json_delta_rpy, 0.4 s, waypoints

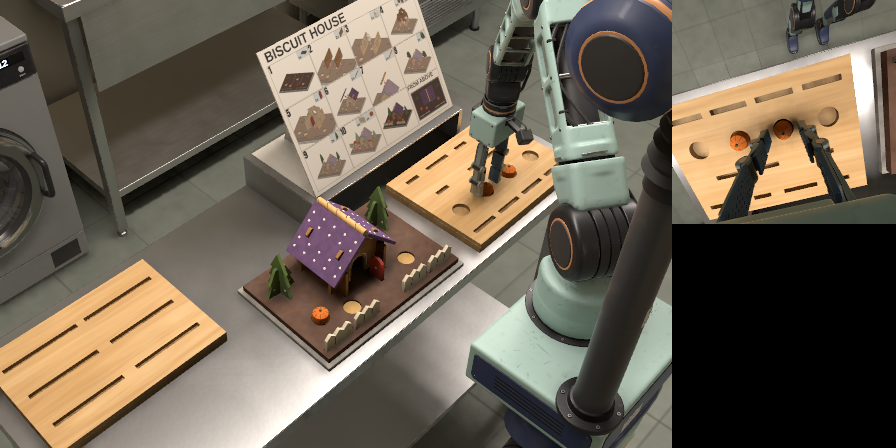R 408 -309 56, 0 0 -100, 0 100 0, 48. Base. Camera -288 825 1196, 50 -51 -70, -71 -71 0

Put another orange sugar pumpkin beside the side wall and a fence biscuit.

{"arm": {"position": {"x": 0.6, "y": -0.4, "z": -7.9}, "rotation": {"roll": -0.1, "pitch": -0.1, "yaw": 0.0}}, "base": {"forward": 0.0, "left": 0.1, "turn_left": 0.0}}
